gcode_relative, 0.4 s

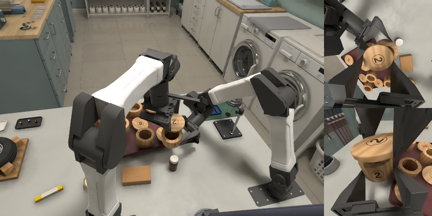R 294 27 110, -43 82 -38, 87 49 8, 74. L 300 37 188, 14 -14 -98, -81 56 -20, 74. Camera -159 224 690, 71 -22 -67, -24 -97 6

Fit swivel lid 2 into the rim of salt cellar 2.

T1 G91 G1 X-0.1 Y0.0 Z-0.3 A-0.1 B0.1 C0.0 S68.1
T2 G91 G1 X0.7 Y-0.6 Z-6.3 A-0.2 B0.0 C0.9 S69.4
